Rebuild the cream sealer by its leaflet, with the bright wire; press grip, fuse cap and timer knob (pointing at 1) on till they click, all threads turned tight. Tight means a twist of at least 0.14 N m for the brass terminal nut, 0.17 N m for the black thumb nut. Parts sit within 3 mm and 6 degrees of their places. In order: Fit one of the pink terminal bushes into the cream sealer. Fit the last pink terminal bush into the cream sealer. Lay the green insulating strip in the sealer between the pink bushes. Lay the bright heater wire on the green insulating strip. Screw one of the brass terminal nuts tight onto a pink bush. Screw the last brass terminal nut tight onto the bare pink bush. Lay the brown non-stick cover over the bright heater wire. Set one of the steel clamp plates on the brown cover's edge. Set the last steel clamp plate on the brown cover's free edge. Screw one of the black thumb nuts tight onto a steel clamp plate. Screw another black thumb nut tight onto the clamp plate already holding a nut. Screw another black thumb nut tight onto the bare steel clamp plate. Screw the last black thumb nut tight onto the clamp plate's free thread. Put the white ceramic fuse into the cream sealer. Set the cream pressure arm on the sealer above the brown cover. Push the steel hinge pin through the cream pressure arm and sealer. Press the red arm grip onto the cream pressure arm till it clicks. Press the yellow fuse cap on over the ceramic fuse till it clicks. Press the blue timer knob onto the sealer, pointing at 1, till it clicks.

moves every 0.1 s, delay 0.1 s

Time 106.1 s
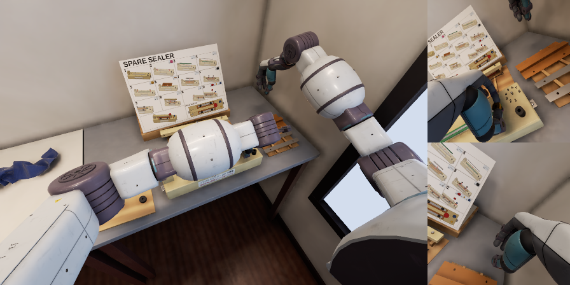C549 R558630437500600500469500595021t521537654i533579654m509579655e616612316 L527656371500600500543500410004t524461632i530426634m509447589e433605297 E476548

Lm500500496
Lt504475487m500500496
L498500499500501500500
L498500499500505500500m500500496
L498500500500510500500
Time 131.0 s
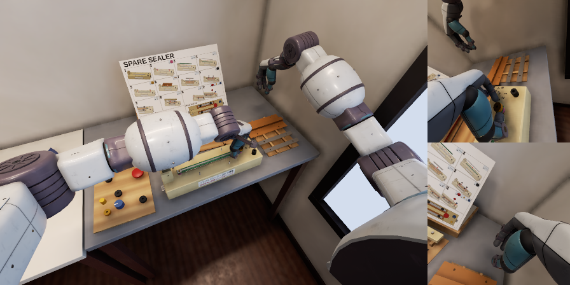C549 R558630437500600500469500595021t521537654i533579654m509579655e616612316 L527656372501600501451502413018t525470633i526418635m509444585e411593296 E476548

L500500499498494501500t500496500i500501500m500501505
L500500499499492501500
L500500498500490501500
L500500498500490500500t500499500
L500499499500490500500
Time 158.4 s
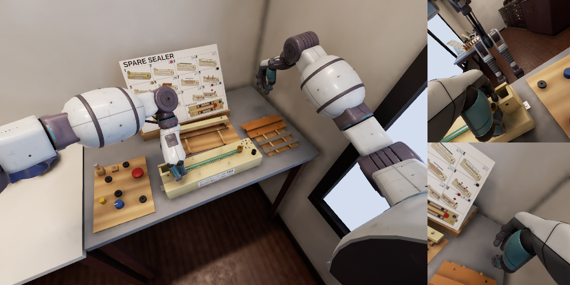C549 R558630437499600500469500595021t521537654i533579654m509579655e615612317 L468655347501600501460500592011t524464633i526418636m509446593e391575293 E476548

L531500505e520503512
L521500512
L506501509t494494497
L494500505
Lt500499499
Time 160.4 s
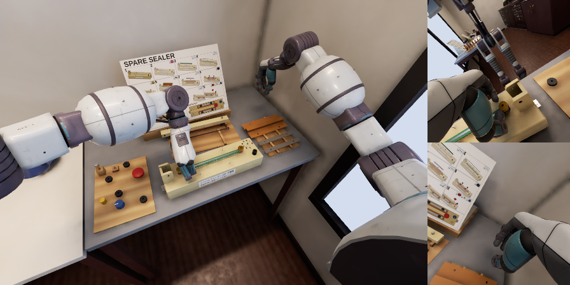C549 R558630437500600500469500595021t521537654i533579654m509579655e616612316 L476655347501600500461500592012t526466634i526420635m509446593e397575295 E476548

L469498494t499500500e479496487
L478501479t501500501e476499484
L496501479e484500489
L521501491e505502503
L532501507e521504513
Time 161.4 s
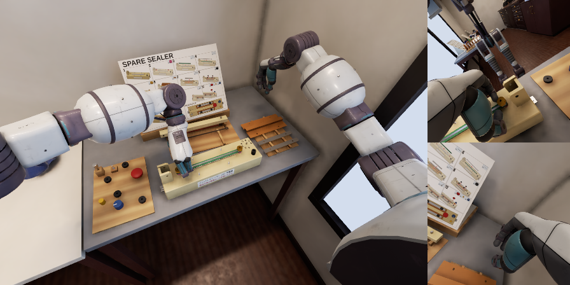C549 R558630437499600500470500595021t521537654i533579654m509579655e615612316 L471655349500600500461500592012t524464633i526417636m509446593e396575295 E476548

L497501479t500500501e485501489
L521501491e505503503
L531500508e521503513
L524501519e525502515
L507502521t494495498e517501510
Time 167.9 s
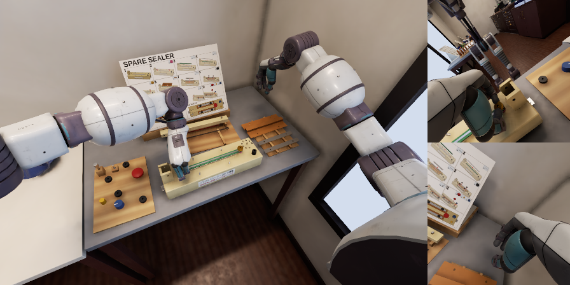C549 R558630437500600500469500595021t521537654i533579654m509579655e615612316 L472656346501600500473501596005t524461633i527427635m509445579e396575295 E476548

L500499500500515500500
L500499500500512500500
L499499500500509501500
L499500500501506501500e504494503
L500500500501505500500
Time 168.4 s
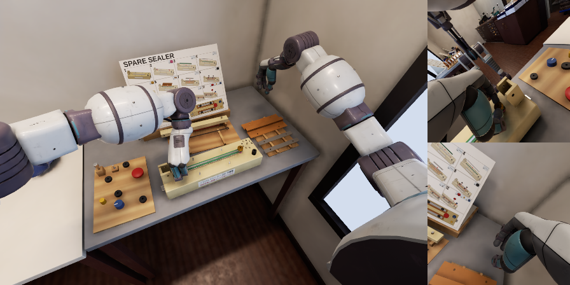C549 R558630437500600500469500595021t521537654i533579654m509579655e616612316 L472656346501600500492501600005t525461633i527426635m509444579e400574298 E476548

L500499500500505500500
L500500500500505500500
L500500500500507500500
L500500500500510500500
L500500500500510500500
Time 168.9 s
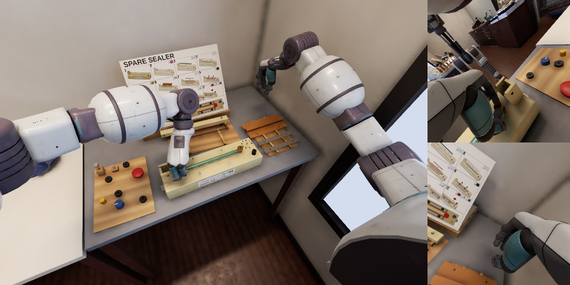C549 R558630437500600500469500595021t521537654i533579654m509579655e615612316 L472656346501600500502500600005t526461633i527426635m509444579e401573299 E476548

hold
L500500500500503500500
hold
hold
Lt500481491i504520489
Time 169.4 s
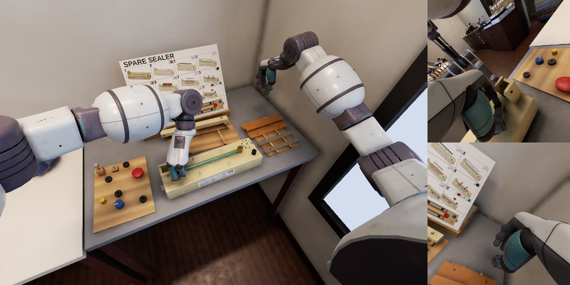C549 R558630437500600500469500595021t521537654i533579654m509579655e615612316 L472656346501600500510500600006t526461633i527426636m509444579e403573300 E476548

Lt500493497i501507497
Lt500501500i500501500
L500500501i500500499
Lt500501500
Li500500499
Lt500503500i500498500
Lt500504499i500497499
hold
Lt500501500
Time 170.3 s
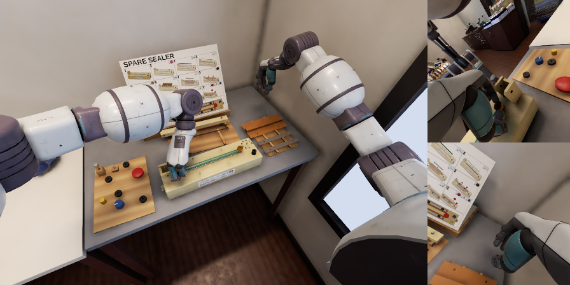C549 R558630437500600500469500595021t521537654i533579654m509579655e615612316 L472656346501600500510500599012t527465633i526422635m509444579e403573300 E476548

L500500500500499500500t499498501i499498501m500501505
L498500499500493501500t498498501m500502509
L497500499501486501500m500502509e490500495
L497500500501483500500m500500507
L498500501500483500500m500500505
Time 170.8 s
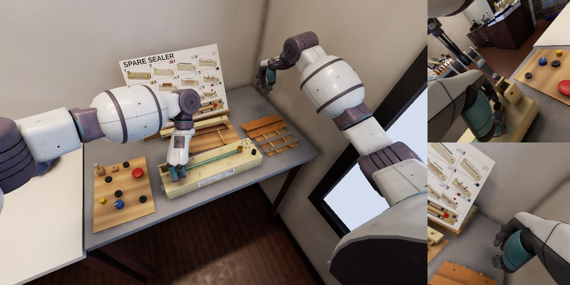C549 R558630437499600500469500595021t521537654i533579654m509579655e615612316 L472656346500600500501500600012t525465633i526419636m509446587e401573299 E476548

L500500500499483499500
L500500501500482500500m500500502
L500500501500482500500e487503492
L500500501500483500500
L500500500500483499500
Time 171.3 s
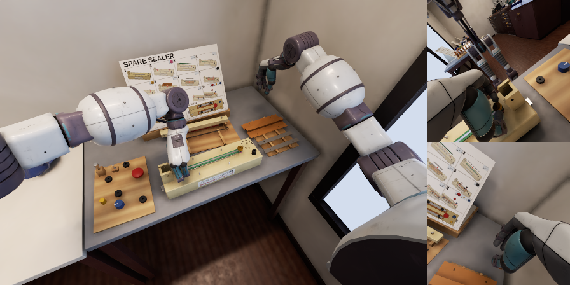C549 R558630437499600500469500595021t521537654i533579654m509579655e616612316 L471656346500600500471500596012t525465633i526419636m509446592e396575295 E476548

L500499501500482499500
L500500500500482499500
L499501500500483500500e487502489
L499500500500483500500
L499500501500483500500m500500501
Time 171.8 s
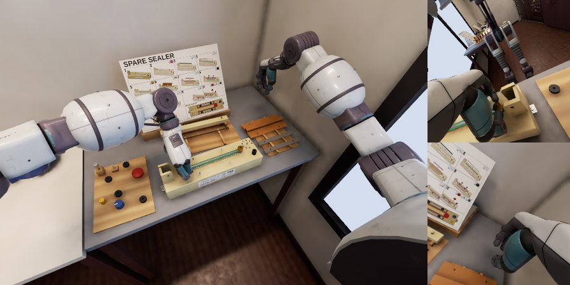C549 R558630437500600500469500595021t521537654i533579654m509579655e616612316 L471656346500600500443500582012t525465633i526419636m509446592e390577290 E476548

L500501500500482499500
L500500501500484499500e486502489
L499499501500489499500
hold
hold
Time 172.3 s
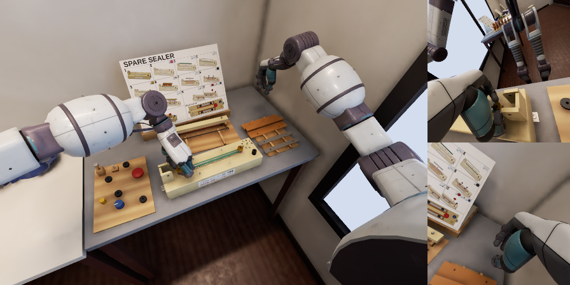C549 R558630437500600500469500595021t521537654i533579654m509579655e616612316 L471656347500600500423500564012t525465633i526419636m509446593e384578286 E476548

L501500500
hold
Lt500497500i501504500
Lt500495500i501505500
Li501506500
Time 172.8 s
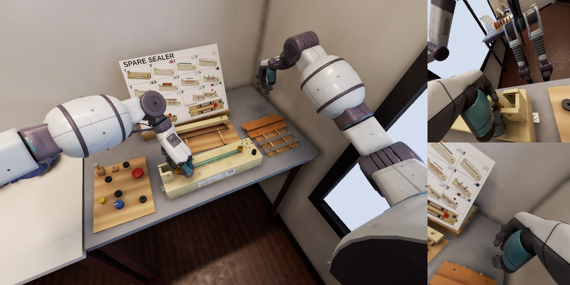C549 R558630437500600500469500595021t521537654i533579654m509579655e616612316 L471656347501600500423501563011t525464633i526420636m509446593e383578285 E476548

Lt499502500i500505500
Lt500497498i501505497m500500499
Lt501486493i502514492m500500497
Lt503476488i505521487m500501496
Lt503475487i505522486m500500496
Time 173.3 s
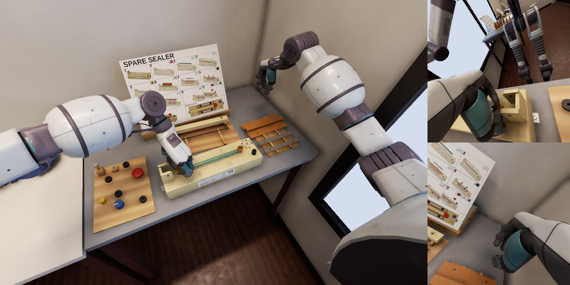C549 R558630437500600500469500595021t521537654i533579654m509579655e616612316 L471656347501600500423501563006t524462633i527426635m509446592e383578285 E476548

Lt504474487i505524486m500500496
Lm500500496
Lm500500496
Lm500500496
L500499500500503500500
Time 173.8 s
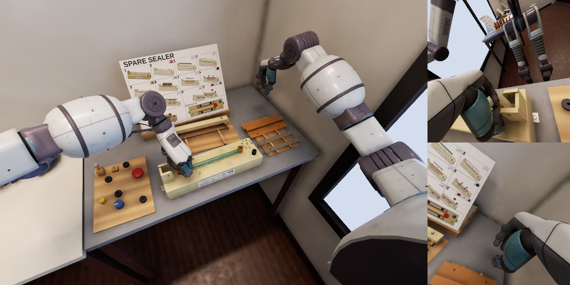C549 R558630437500600500469500595021t521537654i533579654m509579655e616612316 L471656347501600500423501563004t524461633i527426635m509446585e383578285 E476548

L500499500500508500500m500500496
L501500500500512500500
L501500500500514501500
L501499499500515501500m500499498e512495511
L501499499500515500500
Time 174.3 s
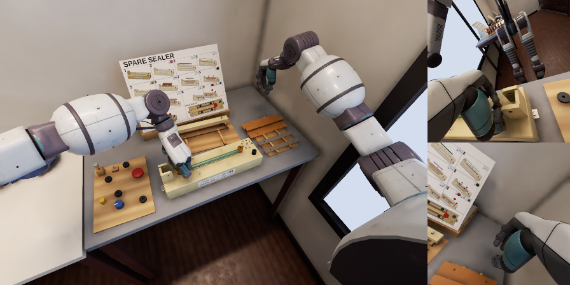C549 R558630437500600500469500595021t521537654i533579654m509579655e616612316 L471656347501600500432501574004t525461633i527426635m509446580e387578288 E476548

L500500500500512500500
L500500500500509501500
L500499499500506501500
L500500499500505500500
L500500499500505500500
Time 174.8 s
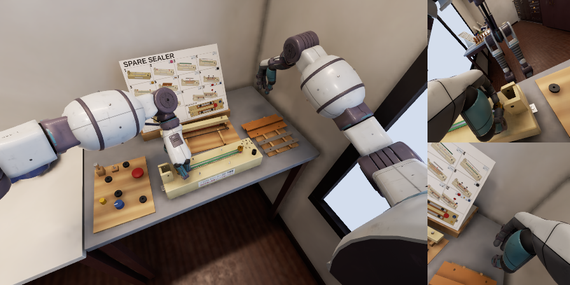C549 R558630437500600500469500595021t521537654i533579654m509579655e616612316 L472656347501600500447501585005t527461633i527426635m509445579e391577291 E476548

L500499499500505500500
L500499500500505501500
L500500500501505500500
L500500500501505500500e504495504
L500499499500505500500
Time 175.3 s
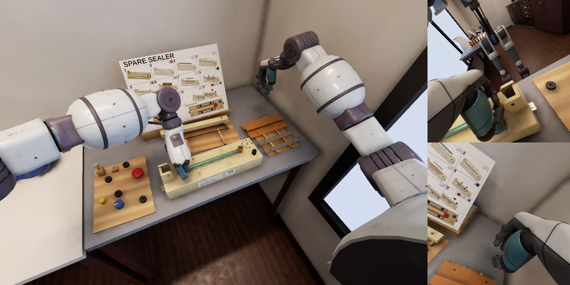C549 R558630437500600500469500595021t521537654i533579654m509579655e616612316 L472656347501600499453501588005t527461633i527426635m509445579e393577292 E476548

L500499499500506501500
L500500499500506500500
L500500500500505500500
L500500499500505500500
L500500500501505500500
